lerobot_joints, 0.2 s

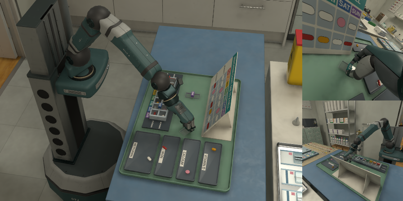R joints 28 28 94 19 16, 631 -278 25, 11 13 -99, 76 -65 0, 10, tips 14 29 124, 16 66 125, 6 43 66. Torso joints 481. Base. Camera 780 -1377 1275, -19 69 -70, 97 23 -3
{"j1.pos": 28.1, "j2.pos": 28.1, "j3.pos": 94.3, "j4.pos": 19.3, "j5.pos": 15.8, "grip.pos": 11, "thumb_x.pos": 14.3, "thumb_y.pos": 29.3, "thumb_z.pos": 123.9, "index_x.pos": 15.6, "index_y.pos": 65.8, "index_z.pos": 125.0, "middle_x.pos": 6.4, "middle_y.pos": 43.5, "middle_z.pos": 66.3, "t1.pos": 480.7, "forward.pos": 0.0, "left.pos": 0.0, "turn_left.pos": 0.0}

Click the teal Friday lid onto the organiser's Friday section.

{"j1.pos": 28.7, "j2.pos": 26.9, "j3.pos": 97.9, "j4.pos": 14.6, "j5.pos": 28.0, "grip.pos": 0, "thumb_x.pos": 16.2, "thumb_y.pos": 35.8, "thumb_z.pos": 122.5, "index_x.pos": 16.4, "index_y.pos": 58.8, "index_z.pos": 123.2, "middle_x.pos": 6.4, "middle_y.pos": 43.5, "middle_z.pos": 63.5, "t1.pos": 480.6, "forward.pos": 0.0, "left.pos": 0.0, "turn_left.pos": 0.0}
